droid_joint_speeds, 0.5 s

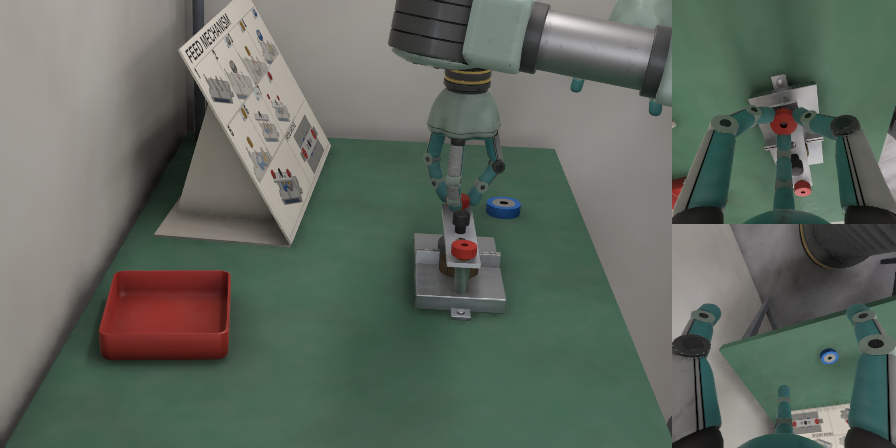R joints 98 33 -88 99 -121 116 118, 501 -146 173, 0 0 -100, 0 100 0, 142, tips 0 -82 147, 71 41 147, -71 41 147. L joints 100 41 -107 102 -113 93 -83, 500 213 84, -1 0 -100, -43 -90 1, 23, tips 0 20 146, 18 -10 146, -17 -10 146. Torso joints 374. Base. Camera -421 1198 605, 70 -59 -39, -63 -77 3

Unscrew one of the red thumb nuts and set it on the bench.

[0.00, 0.00, 0.00, 0.00, 0.00, 0.00, 0.00, 0.00, 0.000, 0.000, 0.000, 0.000, 0.000, 0.000, 0.000, 0.000, 0.000, -0.21, 0.02, 0.31, -0.01, -0.24, 0.28, 1.99, 0.94, 0.000, 0.002, 0.002, 0.000, 0.000, 0.000, 0.000, 0.000, 0.000, 0.001, 0.000, 0.000, 0.000]
